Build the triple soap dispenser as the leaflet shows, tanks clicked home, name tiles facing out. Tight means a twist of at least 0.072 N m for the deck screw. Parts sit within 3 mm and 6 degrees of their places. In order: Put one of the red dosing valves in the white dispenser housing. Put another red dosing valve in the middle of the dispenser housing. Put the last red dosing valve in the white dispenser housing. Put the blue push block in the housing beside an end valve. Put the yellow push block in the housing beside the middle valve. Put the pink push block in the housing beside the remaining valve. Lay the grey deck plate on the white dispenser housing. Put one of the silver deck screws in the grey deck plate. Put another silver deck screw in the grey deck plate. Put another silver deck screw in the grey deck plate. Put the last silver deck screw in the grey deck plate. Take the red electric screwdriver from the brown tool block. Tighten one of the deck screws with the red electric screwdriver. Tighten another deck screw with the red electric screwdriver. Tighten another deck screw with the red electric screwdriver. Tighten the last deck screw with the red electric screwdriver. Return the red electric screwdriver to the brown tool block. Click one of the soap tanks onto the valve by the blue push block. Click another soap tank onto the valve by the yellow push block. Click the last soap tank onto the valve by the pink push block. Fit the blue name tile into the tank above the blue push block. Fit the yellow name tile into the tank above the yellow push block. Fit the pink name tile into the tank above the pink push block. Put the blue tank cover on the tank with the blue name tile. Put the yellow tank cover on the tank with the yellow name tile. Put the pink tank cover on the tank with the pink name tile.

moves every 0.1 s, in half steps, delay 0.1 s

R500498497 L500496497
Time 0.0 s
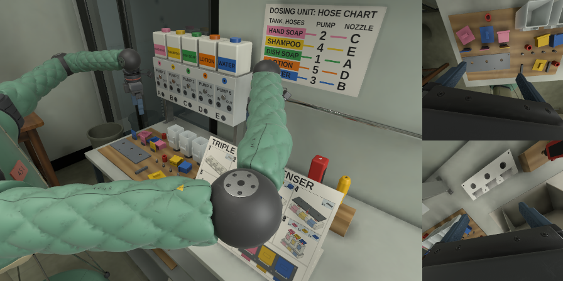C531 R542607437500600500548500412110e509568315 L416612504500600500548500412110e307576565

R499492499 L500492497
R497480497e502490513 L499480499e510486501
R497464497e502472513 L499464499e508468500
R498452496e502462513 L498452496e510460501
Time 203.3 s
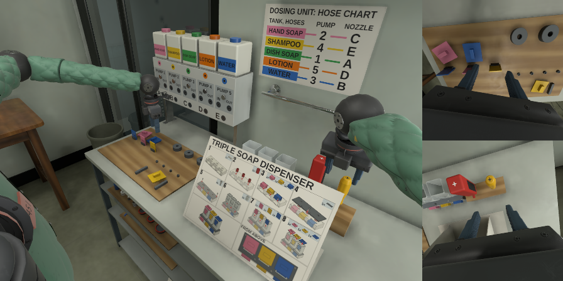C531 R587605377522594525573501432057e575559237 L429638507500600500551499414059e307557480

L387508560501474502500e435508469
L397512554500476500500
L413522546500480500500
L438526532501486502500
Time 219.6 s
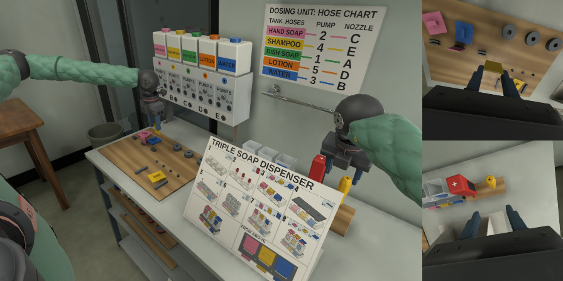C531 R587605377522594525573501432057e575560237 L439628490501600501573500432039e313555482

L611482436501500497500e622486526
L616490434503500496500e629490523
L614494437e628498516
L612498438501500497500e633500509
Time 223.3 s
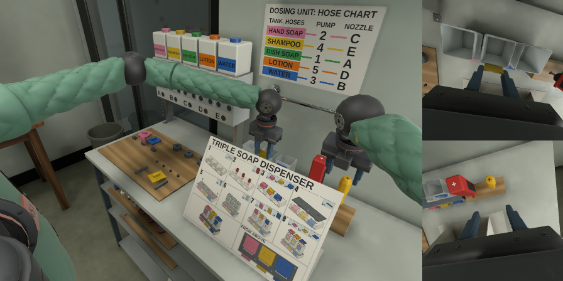C531 R587605377522594525573501432057e575559237 L548631439504600505573501432039e425556470

L497506499
L497506499
L498508501
L498508501498500501500
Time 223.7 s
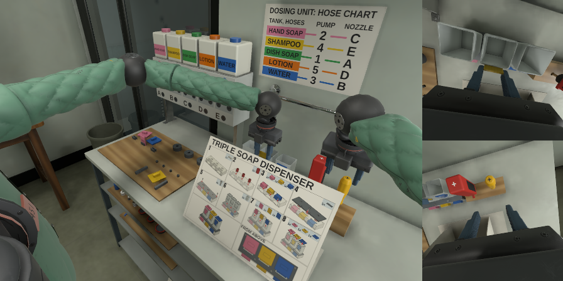C531 R587605377522594525573501432057e575559237 L548632439504600505573501432039e425557470

L498508501
L498506501498500501500
L498506501496500502500
L498508501
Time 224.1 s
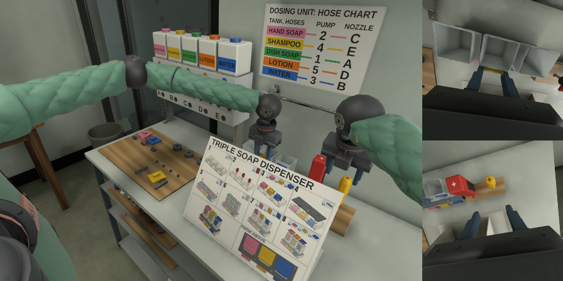C531 R587605377522594525573501432057e575559237 L548635439502600503573501432039e425559470

L498508501498500501500
L498506501498500501500
L498506501498500501500
hold
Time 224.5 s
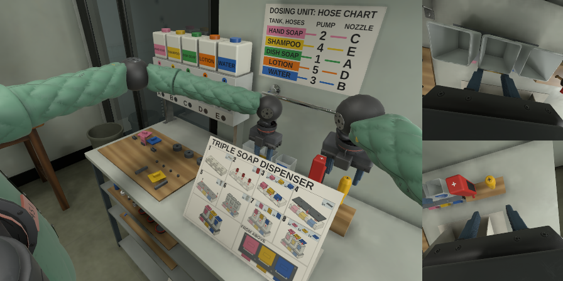C531 R587605377522594525573501432057e575559237 L549637439501600501573500432039e426561470

hold
hold
L497498499500500500511
hold
hold
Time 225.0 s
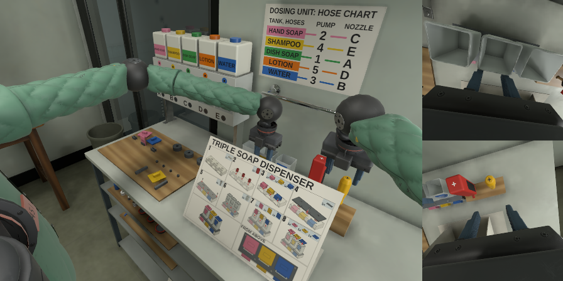C531 R587605377522594525573501432057e575559237 L549638439500600501573500432041e426561470

hold
L495492498e514498492
L490476494
L487462489
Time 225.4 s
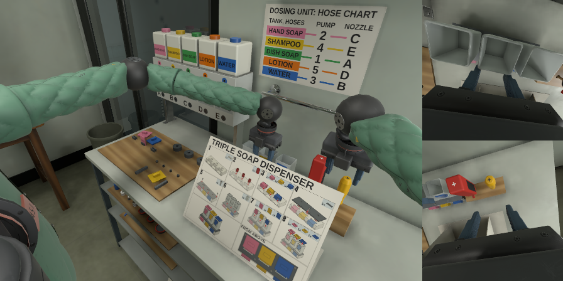C531 R587605377522594525573501432057e575559237 L548637439500600501573501432050e426560470

L486460492
L478464501
L455466518
L428470535e447492529
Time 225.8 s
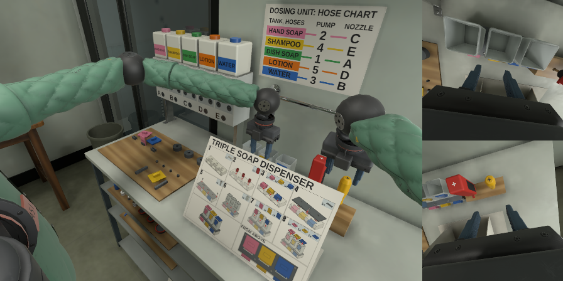C531 R587605377522594525573501432057e575559237 L544629438501600501573500432050e423556471

L404476553e421492539
L389484559500500500503e404496541
L382492563e394504540
L385494561498500501500e399506533
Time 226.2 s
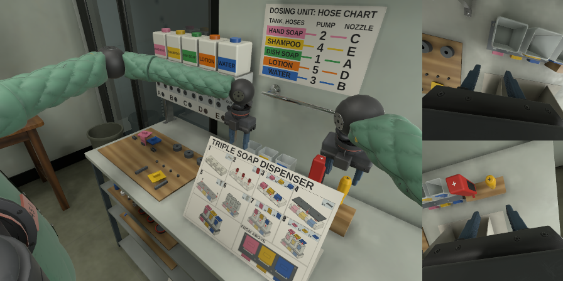C531 R587605377522594525573501432057e575559237 L523625450501600502573500432053e403553481

L382498563e395504528
L383498562e392506523
L382496563e389504518
L385498561e397508511
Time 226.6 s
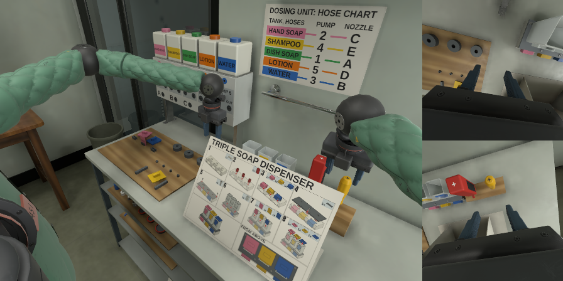C531 R587605377522594525573501432057e575559236 L498625464501600501573500432053e376552488

L383498565e388510507
L383498562498500501503e395508501
L383498562e397508495
L385498561e397510491
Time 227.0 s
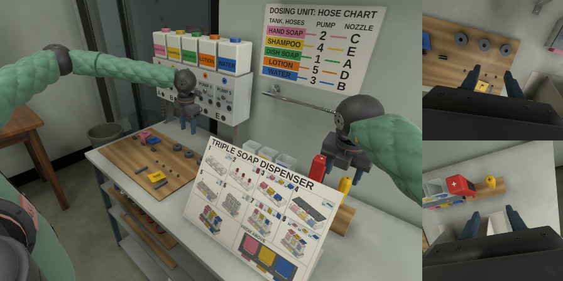C531 R587605377522594525573501432057e575559236 L472625478501600500573499432056e349553489

L382498563e394510485
L382498563e398510481
L382498563e405510477
L386500563e410510474
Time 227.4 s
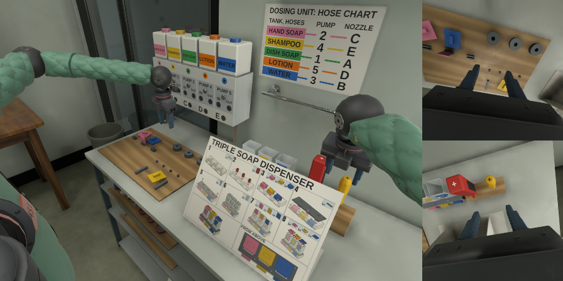C531 R587605377522594525573501432057e575559236 L446625492501600500573500432056e323554485

L389510559e421514473
L392524557501500502503e427516472
Re504508511 L399544553e437520473
L413562546e452522479
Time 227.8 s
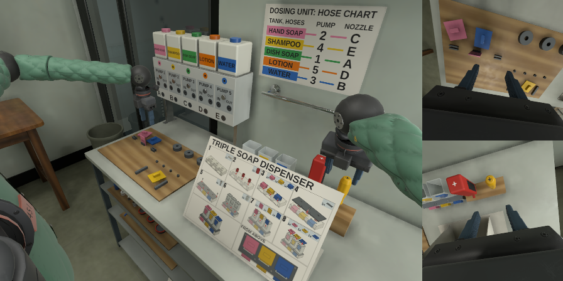C531 R587605377522594525573501432057e575559237 L422629505501600500573500432059e301557478

L441572530
L469568515500500500500
L487550505
L496528500
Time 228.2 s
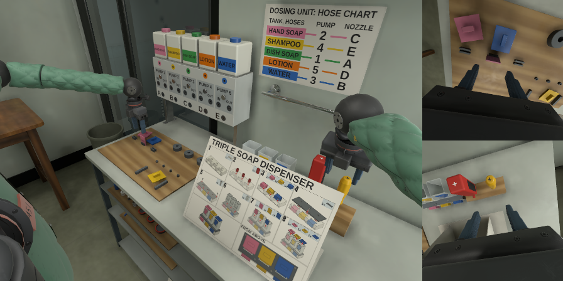C531 R587605377522594525573501432057e575559237 L411645511500600500573500432059e293561474

hold
hold
hold
hold
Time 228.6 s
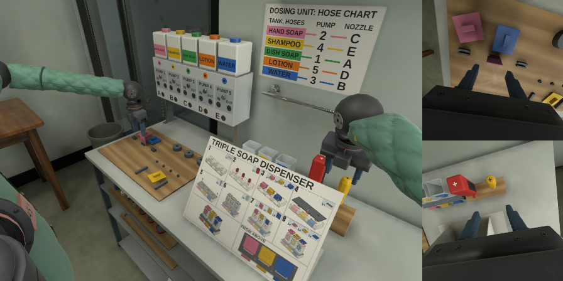C531 R587605377522594525573501432057e575559237 L411647511500600500573500432059e293562474

L501498497
L503498494
L503496494
hold
hold
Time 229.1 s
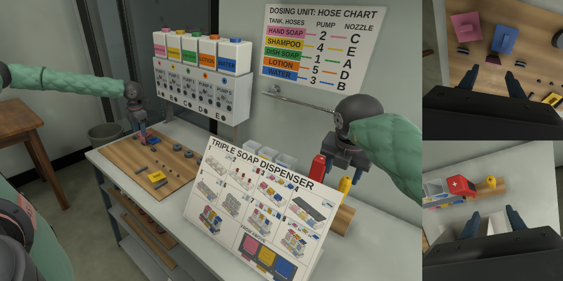C531 R587605377522594525573501432057e575559237 L411647511500600500573500432059e293562474

L499518498
L502538499498500501500
L502540499
L500530500
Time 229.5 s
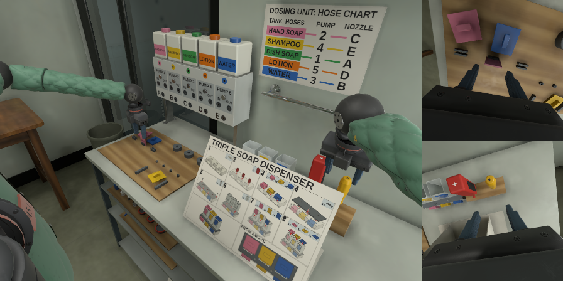C531 R587605377522594525573501432057e575559237 L411652511500600499573500432059e294563475

L499514498
L498502496500498500460
L498496496502498499460
L499496498502500499460
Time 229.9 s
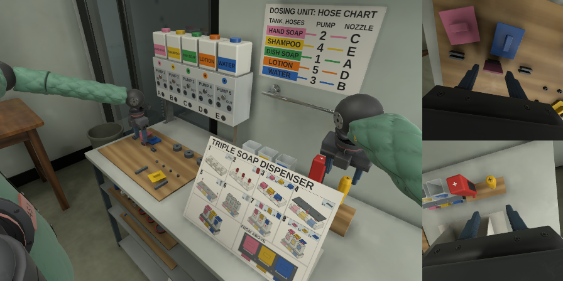C531 R587605377522594525573501432057e575559237 L411656511500600499574500432059e295565475

L502496499500500500460
L502496499500500500490
L501496497500500500490
L499494498500500500490e513496507
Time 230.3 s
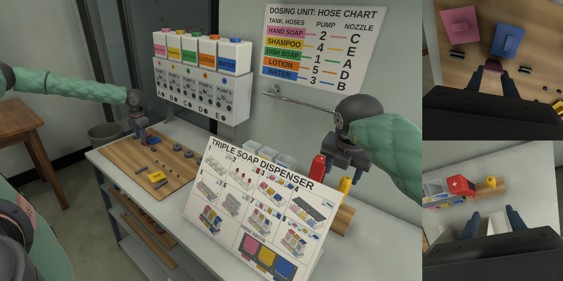C531 R587605377522594525573501432057e575559237 L411656511500600499574500433039e295565475

L499478498e510488506
L503462496e509492504
L515452490e516496507
L532450483502500499500e526490513
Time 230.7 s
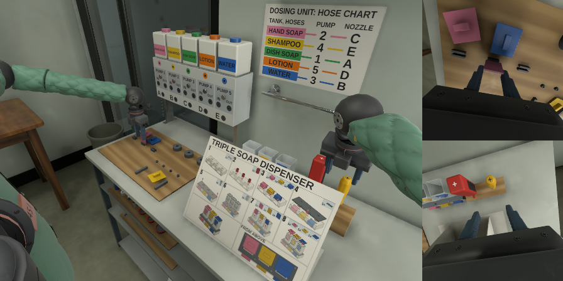C531 R587605377522594525573501432057e575559237 L412652511500600499574500433039e295563475

L561454466e550488525
L588458452e576490534
L601468442e589496538
L608472438502500499500e600494536
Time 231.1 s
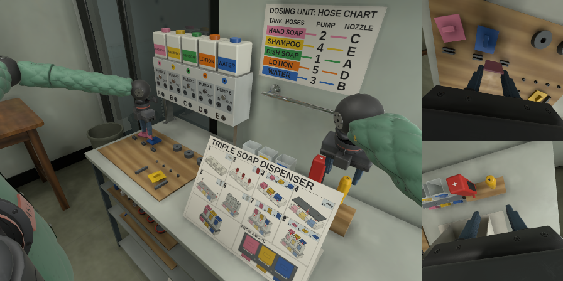C531 R587605377522594525573501432057e575559237 L424643504500600500574500433039e303561479

L606480439e601496534
L611480437503502496500e610494531
L609482437e613496527
Re502498512 L606482439501500497500e615498521
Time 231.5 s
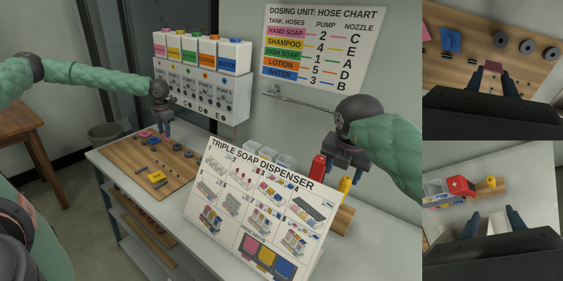C531 R587605377522594525573501432057e575559237 L449639491501600501574500432039e324559486

L607482441e619496517
L607484441501500497500e620502511
L609480440e626498506
L606482439504500498500e624500500
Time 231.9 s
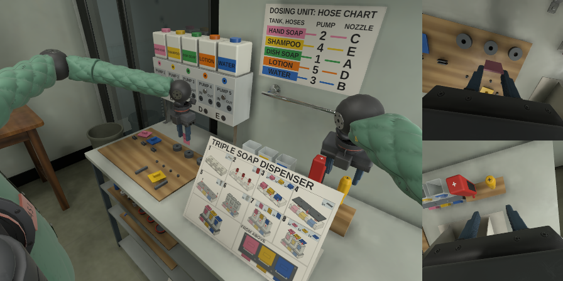C531 R587605377522594525573501432057e575558237 L473635478502600502574500432039e348557489

L608480438e627498494
L608482438501500497500e624502489
L605484442501500497500e623502483
L603484443503500496500e620502477
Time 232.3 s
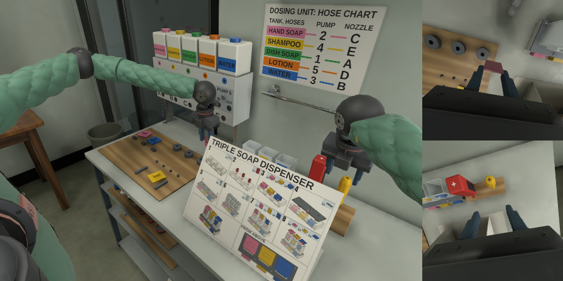C531 R587605377522594525573501432057e575558236 L498632464503600503574500432039e373556488

L603482443e617504472
L601484447e614502467
L589486462501500497500
L572492481
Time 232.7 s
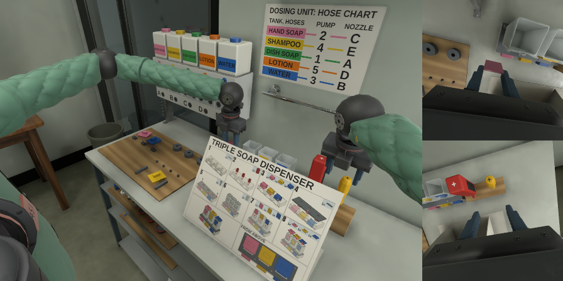C531 R587605377522594525573501432057e575559237 L521629452504600504574500432039e398554482

L549494498
L525498509
L509498509
hold
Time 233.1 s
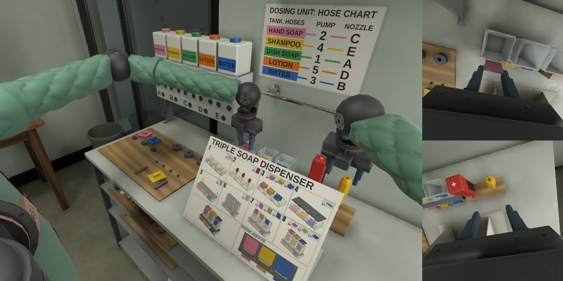C531 R587605377522594525573501432057e575559237 L534628450504600504574500433039e409555478

hold
hold
hold
L496498500
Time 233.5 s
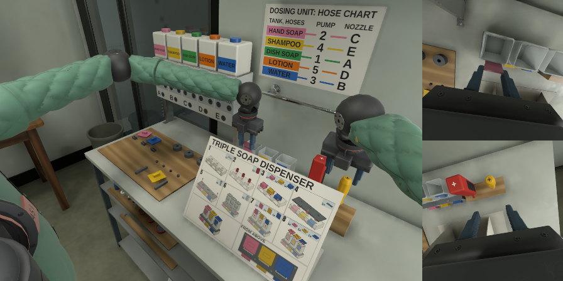C531 R587605377522594525573501432057e575559237 L534628451505600505574500432039e409555478

L494498501
hold
hold
hold
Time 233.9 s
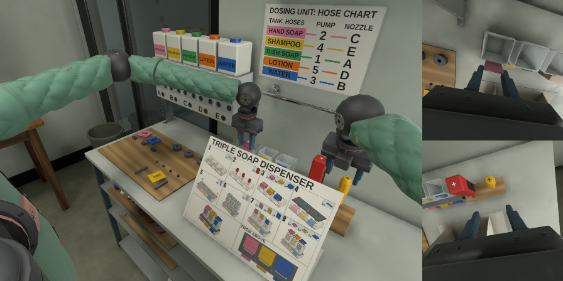C531 R587605377522594525573501432057e575559237 L534628451505600505574500432039e409555479

L498500501
L499504503
L499504503502502499500
L499504503
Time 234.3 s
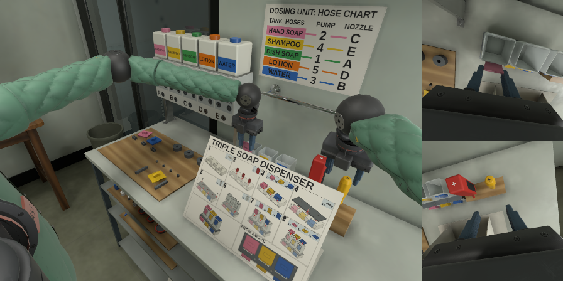C531 R587605377522594525573501432057e575559237 L534629451505600505574500432039e409556478

L498504501
L497504499
L497504499
L497506499
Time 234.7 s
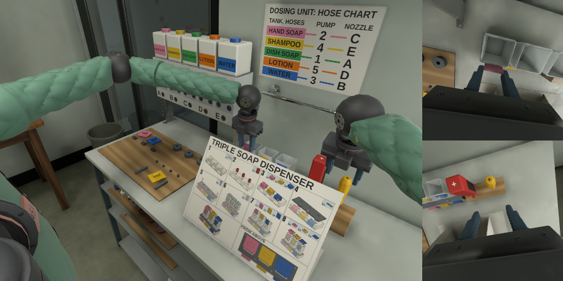C531 R587605377522594525573501432057e575559237 L534631451505600505573500432039e409557478

L498508501498500501500
L498508501
L497508499498500501500
L497508499498500501500
